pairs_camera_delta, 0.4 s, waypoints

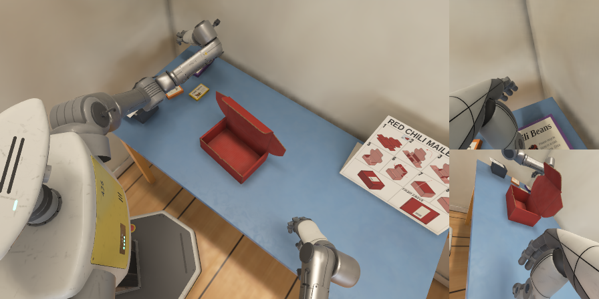R 238 296 881, -3 45 89, -23 -87 43, 32, tips 15 26 134, 24 75 135, 6 75 136, -12 75 132. L -133 -495 1274, 14 20 97, 84 50 -22, 104, tips 6 34 119, 25 -138 115, 7 -137 116, -11 -132 117. Base. Camera 1828, 3 -45 -89

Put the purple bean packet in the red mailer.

R: position x=+0 y=+0 z=+0 rotation rx=+0.1 ry=-0.1 rz=+0.0 grip=+1 thumb thumb_x=+0 thumb_y=-1 thumb_z=+1 index index_x=+1 index_y=+1 index_z=+0 middle middle_x=+0 middle_y=+0 middle_z=+0 ring ring_x=+0 ring_y=+0 ring_z=+0 | L: position x=+2 y=+4 z=+7 thumb thumb_x=+0 thumb_y=-1 thumb_z=-1 index index_x=+0 index_y=+0 index_z=+0 middle middle_x=+0 middle_y=-1 middle_z=+0 ring ring_x=+0 ring_y=-4 ring_z=-3 | base forward=+0 left=+0 turn_left=+0.0
